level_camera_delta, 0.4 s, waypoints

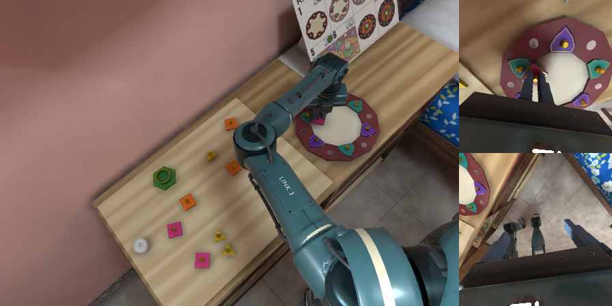R 527 615 356, 0 100 0, 100 0 5, 110. L 187 809 512, 1 100 0, 100 -1 -1, 11. Base. Camera 1668, -10 89 44, 99 11 0

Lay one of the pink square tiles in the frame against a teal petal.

R500500500 L500507500500499501497 B500500500
